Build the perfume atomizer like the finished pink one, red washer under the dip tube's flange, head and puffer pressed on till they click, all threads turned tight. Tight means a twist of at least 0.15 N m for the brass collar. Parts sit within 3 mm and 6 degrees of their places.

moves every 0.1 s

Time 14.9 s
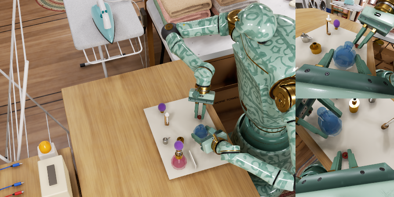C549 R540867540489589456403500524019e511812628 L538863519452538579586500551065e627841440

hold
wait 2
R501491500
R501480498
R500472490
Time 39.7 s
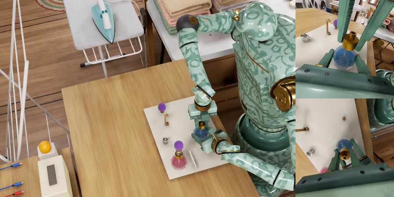C549 R540851517500600500600500507030e528767582 L538863519452538579586500551065e627840440

R500501500500555500500e502498499
R500501501500555500500e501499499
R501501501500555500500e500499501
R501501501500555501500e500499501
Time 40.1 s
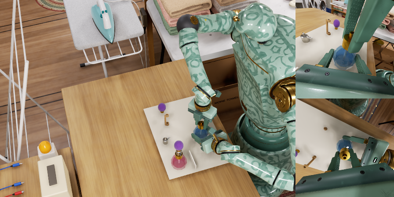C549 R540851517500600500580499440030e528767582 L538864519453538579586500551065e627841440

R501501500500555500500e501500498
R500501500500555500500e501499499
R500501500500551500513e500501499
R501501501500532500500
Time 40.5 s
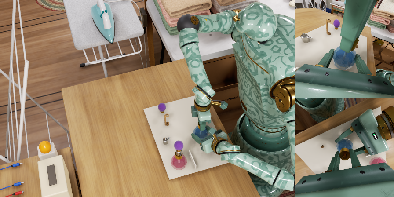C549 R540851517500600500503500400041e528767582 L538863519452538579586500551065e627841440

R501501500500512500500e499501501
hold
R500501500500496500500
R500501501500478500500
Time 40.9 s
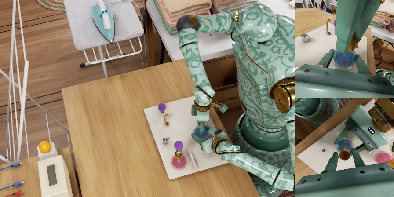C549 R540851517500600500493500400043e528767582 L538863519452538579586500551065e627841440

R501501501500458500500
R501500500500449500500
R500501500500447500500
R500501500500447500500
